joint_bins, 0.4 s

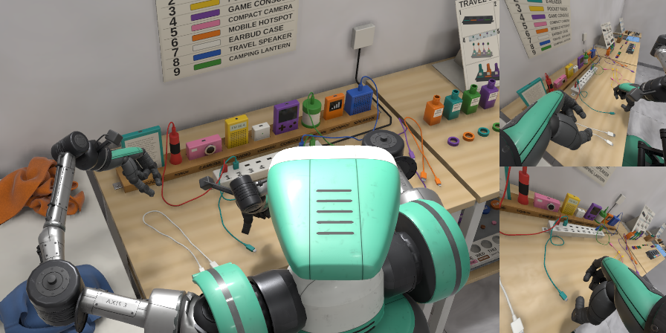R joints 96 19 -90 112 59 -115 134, 443 -15 100, 2 5 -100, 69 -72 -2, 19, tips 16 22 107, 17 68 108, 6 43 74, -10 40 66, -22 39 60. L joints 103 60 -81 84 131 -77 -6, 517 198 237, -45 -41 -79, -73 68 7, 11, tips 15 -28 124, 15 -65 125, 6 -43 75, -10 -40 66, -22 -40 59. Torso joints 201. Base. Camera -600 461 1324, 68 -30 -67, -40 -91 1

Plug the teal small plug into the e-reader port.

137 105 97 94 161 136 182 35 128 131 127 128 128 127 128 128 128 128 129 128 128 128 128 119 111 135 96 160 96 101 31 128 128 128 128 128 128 128 128 128 128 128 128 128 128 128 127 128 128 128
